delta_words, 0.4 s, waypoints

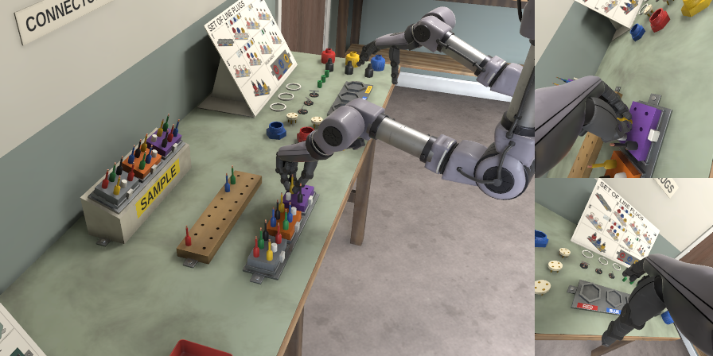R 318 644 1502, -19 97 13, -74 -23 63, 96, tips 15 -12 123, 26 105 124, 5 106 125, -16 106 122, -40 102 103. L 60 738 1056, -20 97 -11, 58 2 -82, 1, tips 14 -38 123, 21 -53 125, 5 -55 124, -12 -43 56, -28 -40 51. Base. Camera 786, 0 56 83, 100 0 0

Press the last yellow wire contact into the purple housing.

R right 3 tipaway 0 L left 1 up 5 away 3 tipnear 1 tipright 2 close 1t506468483i499517492m500517491r500500500l500500500 B500500500
